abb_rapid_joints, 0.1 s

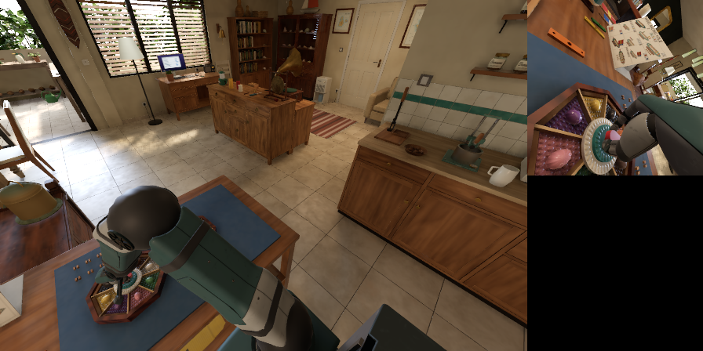R joints -26 38 110 -7 -24, 580 255 928, 18 -18 -97, 71 70 0, 7, tips 15 32 124, 15 63 125, 7 45 63. Torso joints 685. Base. Camera 2 113 1650, 57 -55 -61, -70 -72 0
MoveAbsJ [-26.1,37.9,109.9,-7.3,-23.7], vmax, fine, tool0;
g_MoveTo 7.1;
Set_thumb [15.4,32.1,123.7];
Set_index [15.2,63.5,124.9];
Set_middle [6.7,44.9,62.6];
Set_torso [685.1];
Set_base [0.0,0.0,0.0];

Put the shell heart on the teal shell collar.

MoveAbsJ [-26.0,37.8,110.0,-7.3,-23.7], vmax, fine, tool0;
g_MoveTo 0.0;
Set_thumb [16.2,37.5,122.6];
Set_index [16.0,58.2,123.5];
